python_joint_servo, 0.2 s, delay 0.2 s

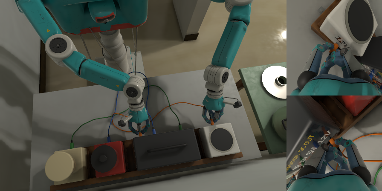R joints 90 -3 -76 41 48 -67 -107, 633 87 68, 63 -1 -77, -77 3 -63, 0, tips 0 16 97, 11 0 124, 0 -16 72, -10 0 123. L joints 82 72 -94 90 -120 37 59, 636 400 70, 66 2 -75, 75 2 66, 0, tips 0 -16 97, 10 0 123, 0 16 72, -11 0 123. Torso joints 364. Base. Camera 744 79 840, -33 6 -94, 16 99 1
right.servo_j([1.578, -0.052, -1.327, 0.715, 0.833, -1.167, -1.866])
right.gripper.move(0.000)
right.move_thumb(0.000, 0.016, 0.097)
right.move_index(0.011, 0.000, 0.124)
right.move_middle(0.000, -0.016, 0.072)
right.move_ring(-0.010, 0.000, 0.123)
left.servo_j([1.422, 1.252, -1.649, 1.566, -2.094, 0.640, 1.030])
left.gripper.move(0.000)
left.move_thumb(0.000, -0.016, 0.097)
left.move_index(0.010, 0.000, 0.123)
left.move_middle(0.000, 0.016, 0.072)
left.move_ring(-0.011, 0.000, 0.123)
torso.move(0.364)
base.move(0.000, 0.000, 0.000)

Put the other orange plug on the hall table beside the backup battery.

right.servo_j([1.577, -0.064, -1.327, 0.684, 0.834, -1.153, -1.877])
right.move_thumb(0.000, 0.023, 0.085)
right.move_index(-0.005, 0.000, 0.115)
right.move_middle(0.000, -0.017, 0.079)
right.move_ring(0.005, 0.000, 0.115)
left.servo_j([1.414, 1.234, -1.647, 1.542, -2.102, 0.631, 1.033])
left.move_thumb(0.000, -0.023, 0.085)
left.move_index(-0.005, 0.000, 0.115)
left.move_middle(0.000, 0.017, 0.078)
left.move_ring(0.004, 0.000, 0.115)
